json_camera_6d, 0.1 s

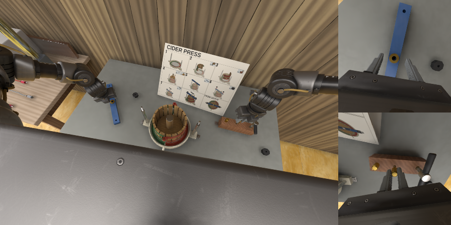R 376 41 689, 0 45 89, 100 -4 2, 15. L -366 -82 810, -11 16 98, 94 -30 15, 60. Base. Camera 1496, 0 -46 -89
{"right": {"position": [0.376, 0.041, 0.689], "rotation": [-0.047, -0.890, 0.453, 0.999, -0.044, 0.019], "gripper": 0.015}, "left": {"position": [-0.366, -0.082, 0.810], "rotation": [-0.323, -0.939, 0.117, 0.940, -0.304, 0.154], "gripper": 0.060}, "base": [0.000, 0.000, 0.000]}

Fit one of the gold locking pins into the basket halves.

{"right": {"position": [0.375, 0.024, 0.657], "rotation": [-0.047, -0.889, 0.455, 0.999, -0.044, 0.018], "gripper": 0.000}, "left": {"position": [-0.366, -0.082, 0.810], "rotation": [-0.323, -0.939, 0.117, 0.940, -0.304, 0.153], "gripper": 0.060}, "base": [0.000, 0.000, 0.000]}
